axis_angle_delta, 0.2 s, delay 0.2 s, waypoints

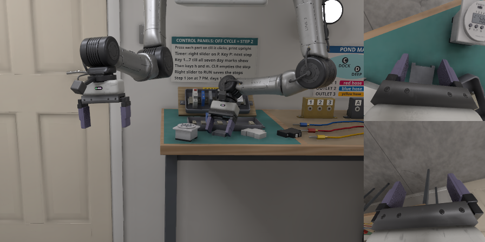R 515 -218 140, 8 9 -99, 5 -100 -9, 94. L 46 10 16, 55 -17 -82, -28 -96 0, 66. Base. Camera 1403 165 377, -95 -20 -24, -21 98 2

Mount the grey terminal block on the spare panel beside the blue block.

right position: 0.0 0.0 0.0
left position: 0.0 0.1 0.0; rotation: -0.54 0.64 -0.55 0.1; gripper: 1.7
base: 0.0 0.0 0.0
